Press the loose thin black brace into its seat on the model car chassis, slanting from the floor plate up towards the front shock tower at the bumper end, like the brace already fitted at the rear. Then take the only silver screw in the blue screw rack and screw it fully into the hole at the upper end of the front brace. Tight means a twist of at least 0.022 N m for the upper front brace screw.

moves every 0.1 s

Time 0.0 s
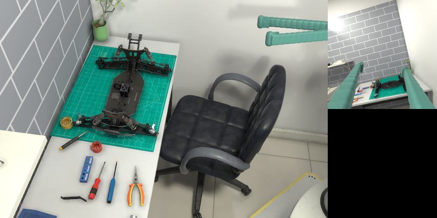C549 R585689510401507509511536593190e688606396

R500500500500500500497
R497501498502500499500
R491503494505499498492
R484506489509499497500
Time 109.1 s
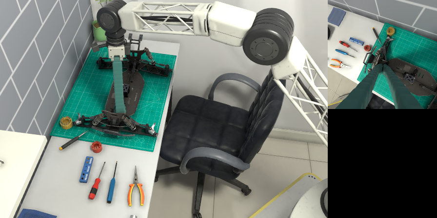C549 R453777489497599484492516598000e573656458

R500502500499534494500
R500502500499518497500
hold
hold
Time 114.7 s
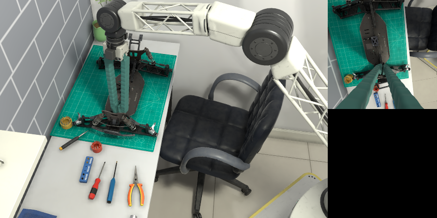C549 R453777489498599484587494451000e573656458

R500502500499541493500
R500502500499542493500
R500503500499542493500
R501503500499542493500
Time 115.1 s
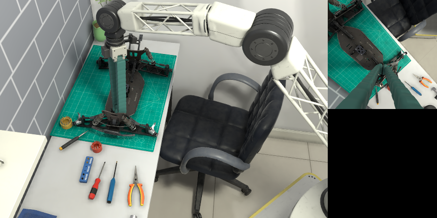C549 R452777489498599484543487411000e573656458

R501502501498541493500
R501502500498541493500
R500502500499542493500
R500502500500542493500
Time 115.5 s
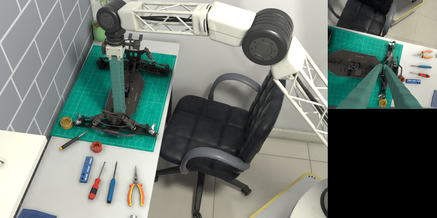C549 R453777489498599484483484403000e573656458

R500502500499541493500
R500502500499541494500
R500502501499541494500
R500502500499542493500
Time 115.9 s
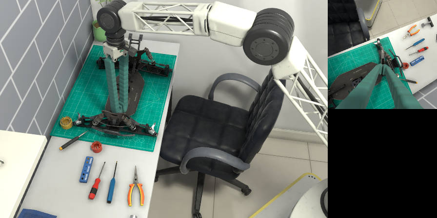C549 R452777489497599484430487429000e574656458

R501502500498542493500
R501503500498541493500
R501503500498541493500
R500503500499542493500
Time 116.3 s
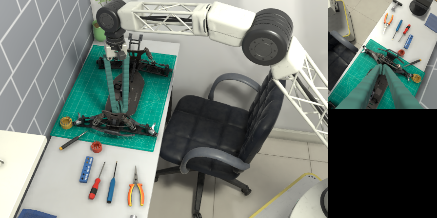C549 R453777489498599484402495482000e573656458

R501502500499542493500
R500502500499541494500
R500502500499541494500
R500502500499541493500
